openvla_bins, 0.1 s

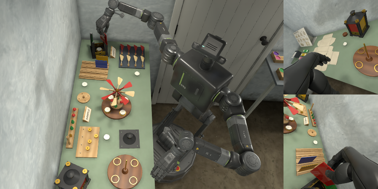R -269 -432 1793, -11 56 82, -68 56 -48, 0, tips 16 39 124, 22 53 126, 4 52 125, -13 50 122, -28 49 109. L 97 364 1272, -10 57 81, 74 -51 45, 96, tips 15 12 123, 21 -106 124, 4 -106 125, -13 -107 122, -28 -104 102. Base. Camera 1521, 10 -57 -81

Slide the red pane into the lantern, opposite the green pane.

128 118 132 126 135 141 0 128 128 128 128 128 128 128 128 128 128 128 128 128 128 128 128 128 128 128 128 128 255 128 128 128 128 128 128 128 128 128 128 128 128 128 128 128 128 128 128
